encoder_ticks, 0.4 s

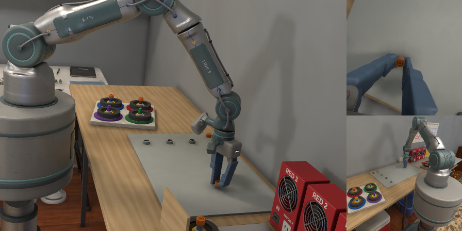R joints 24 58 88 2 35 -49, 593 -224 30, 0 0 -100, -40 92 0, 20. Torso joints 269. Base. Camera 40 -1373 676, 30 89 -33, 95 -28 11
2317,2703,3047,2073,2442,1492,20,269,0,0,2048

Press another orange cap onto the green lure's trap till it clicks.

2285,2597,3119,2071,2477,1526,0,269,0,0,2048
